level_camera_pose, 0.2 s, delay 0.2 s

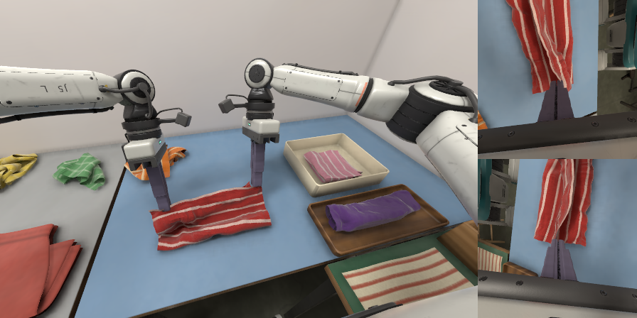R 47 356 307, -1 92 -40, -26 38 89, 2. L -178 359 234, 9 92 -38, 25 -39 -89, 2. Base. Head -15 42. Camera 438, 0 67 74, 100 0 0
R512589327499592460474538589002 L456590309509592462525461411002 B500500500 E500500

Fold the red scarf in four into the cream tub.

R511599332501587450475548584000 L454599316512587452523451416000
